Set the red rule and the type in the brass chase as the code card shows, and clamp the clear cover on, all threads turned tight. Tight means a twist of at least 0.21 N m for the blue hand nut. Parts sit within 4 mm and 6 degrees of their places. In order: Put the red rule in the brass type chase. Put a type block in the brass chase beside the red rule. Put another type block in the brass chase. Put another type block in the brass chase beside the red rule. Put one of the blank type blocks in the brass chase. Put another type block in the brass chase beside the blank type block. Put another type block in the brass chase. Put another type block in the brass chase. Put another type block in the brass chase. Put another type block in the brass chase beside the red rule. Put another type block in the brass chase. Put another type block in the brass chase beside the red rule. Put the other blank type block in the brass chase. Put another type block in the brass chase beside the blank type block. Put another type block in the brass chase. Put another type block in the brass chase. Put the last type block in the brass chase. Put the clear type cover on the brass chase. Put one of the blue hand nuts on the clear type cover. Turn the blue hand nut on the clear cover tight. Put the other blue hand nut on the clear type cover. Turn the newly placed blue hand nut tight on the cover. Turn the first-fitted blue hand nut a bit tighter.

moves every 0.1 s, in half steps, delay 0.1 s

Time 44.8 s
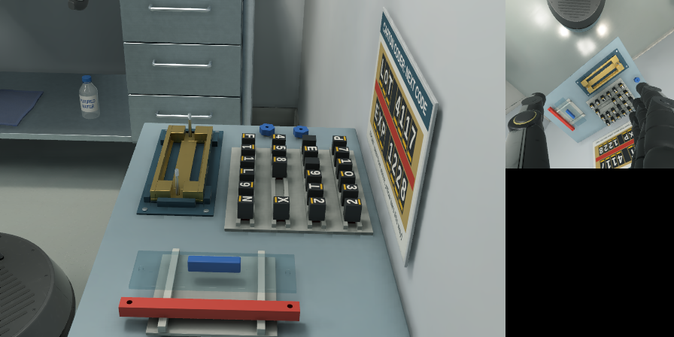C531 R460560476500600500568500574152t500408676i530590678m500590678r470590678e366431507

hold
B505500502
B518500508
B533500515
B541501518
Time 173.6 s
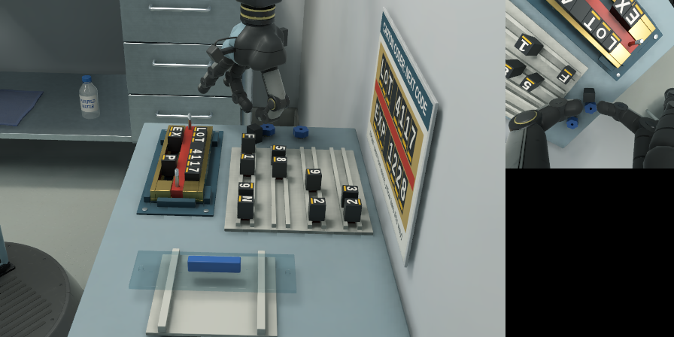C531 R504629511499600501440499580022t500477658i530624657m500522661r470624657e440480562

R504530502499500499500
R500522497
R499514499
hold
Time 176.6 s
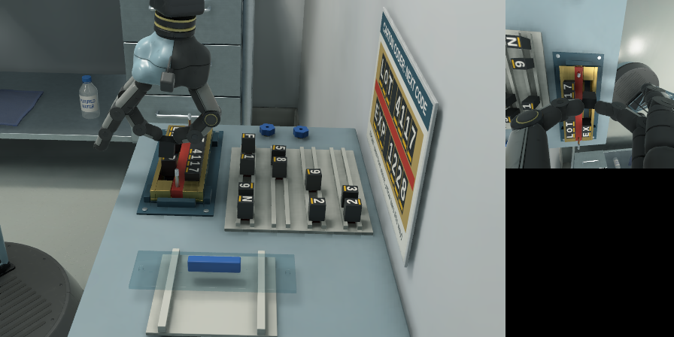C531 R469621470489599500401489502016t500479658i530597676m500518660r470597676e434465533

R500498500500500500500
hold
R500502500
R500506500
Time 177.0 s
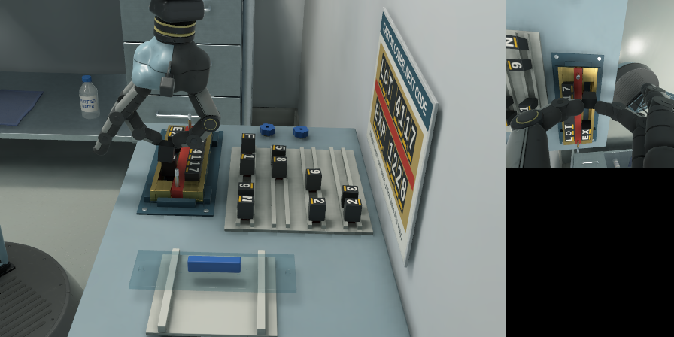C531 R469622470489599500401489502016t500479658i530597676m500518660r470597676e435466532

R500508503
R500510503
R500512503
R500512503
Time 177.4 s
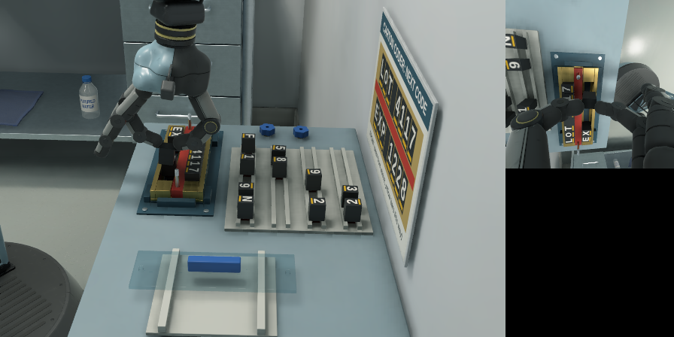C531 R469624470489599500401489502016t500479658i530597676m500518660r470597676e435467532

R501510501
R500510500
R499512499
R500512500
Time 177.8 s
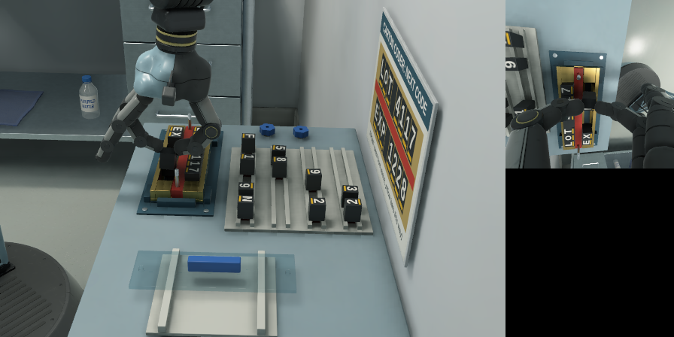C531 R469626471489599500401489502016t500479658i530597676m500518660r470597676e436468532

R500510500
R500506500
R501504499500502500500
R501504499500502497500
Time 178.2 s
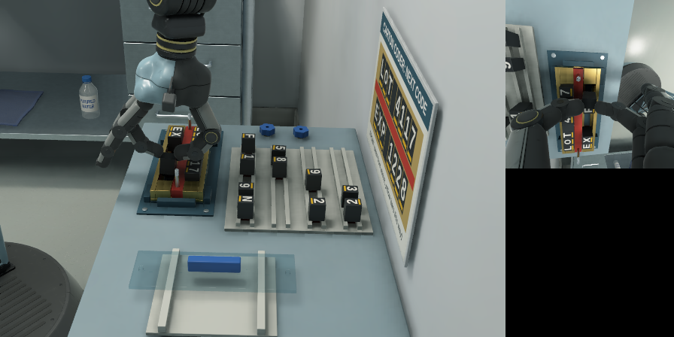C531 R469628471489599500401489502016t500479658i530597676m500518660r470597676e437470531

R499508501500500492500
R496510501502500487500
R493512498502500487500
R494510497503500489500
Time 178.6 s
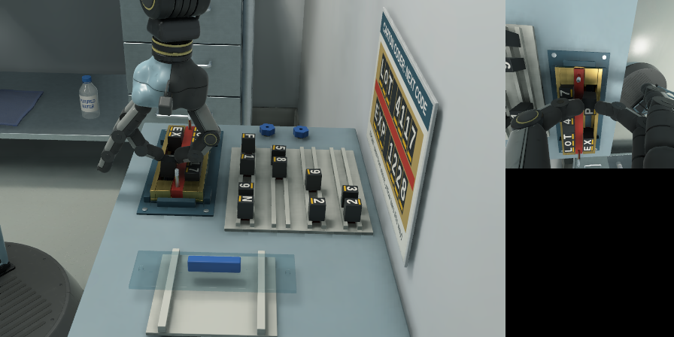C531 R469630471494600500400494503016t500479658i530597676m500518660r470597676e436468528

R496510498504500493500
R499506499
R500504503503500500500
R500502508
